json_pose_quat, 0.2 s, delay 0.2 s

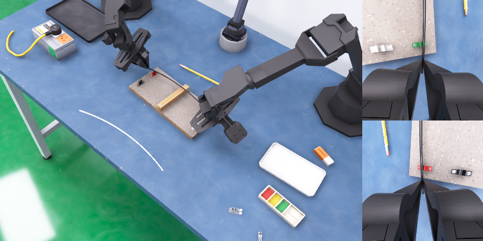R 325 -157 44, -34 23 -91, 94 2 -35, 3. L 375 153 41, -41 -10 -91, -88 31 36, 2. Camera 998 430 911, -51 -33 -80, -57 82 3
{"right": {"position": [0.325, -0.157, 0.044], "rotation": [0.205, -0.700, -0.683, 0.045], "gripper": 0.003}, "left": {"position": [0.375, 0.153, 0.041], "rotation": [0.200, 0.579, -0.786, -0.084], "gripper": 0.002}}

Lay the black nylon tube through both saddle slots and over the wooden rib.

{"right": {"position": [0.322, -0.158, 0.032], "rotation": [0.205, -0.699, -0.683, 0.045], "gripper": 0.000}, "left": {"position": [0.373, 0.152, 0.031], "rotation": [0.200, 0.578, -0.787, -0.082], "gripper": 0.000}}
